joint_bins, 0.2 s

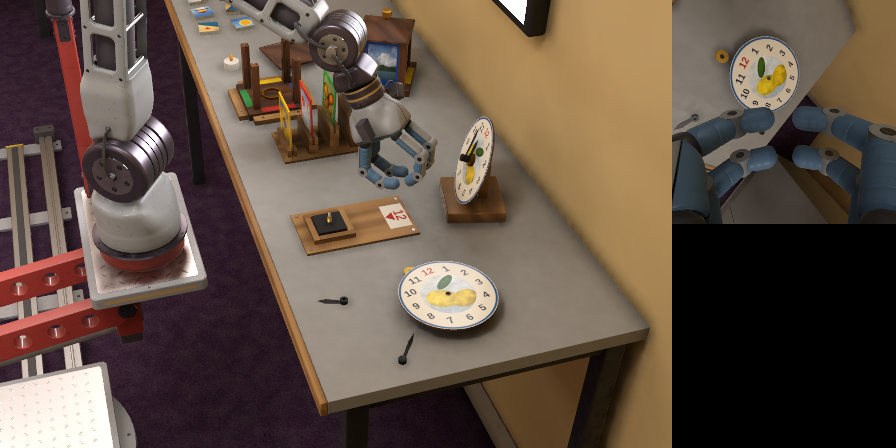R joints 34 -1 118 -8 33 14, 725 -300 243, 37 -34 -86, 63 -59 50, 13, tips 18 -14 131, 18 14 130, -18 14 130, -18 -14 130. Torso joints 290. Camera 249 -1426 1132, 23 74 -63, 96 -29 1

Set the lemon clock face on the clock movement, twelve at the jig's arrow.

129 127 129 128 128 127 26 128 128 128 128 128 128 128 128 128 128 128 128 113
